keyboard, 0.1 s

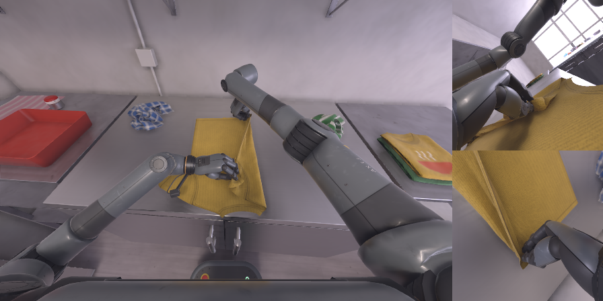R 101 452 623, 56 76 34, -80 60 -4, 0, tips 15 41 124, 24 55 126, 6 49 124, -13 50 121. L 23 452 277, 69 73 4, -73 69 -5, 0, tips 16 -39 123, 24 -53 125, 6 -53 125, -13 -50 121. Base. Head 0 49. Camera 484, 0 75 66, 100 0 0

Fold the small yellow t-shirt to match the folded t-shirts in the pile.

R> z7 thumb 0 -2 1 index -1 -2 -1 middle 0 3 1 ring 0 1 0 L> z7 thumb 0 3 0 index 0 -3 0 middle 0 -1 0
